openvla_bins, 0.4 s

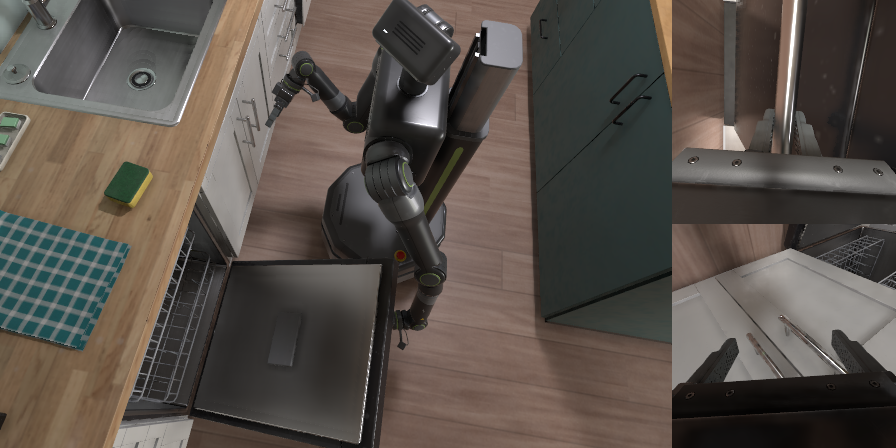R -215 -365 1428, -53 69 49, -10 52 -85, 110. L 75 348 1446, -100 8 -3, 0 -41 -91, 22. Camera 1795, 5 -40 -92

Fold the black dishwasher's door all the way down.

128 127 128 128 128 128 255 128 128 129 127 129 128 92
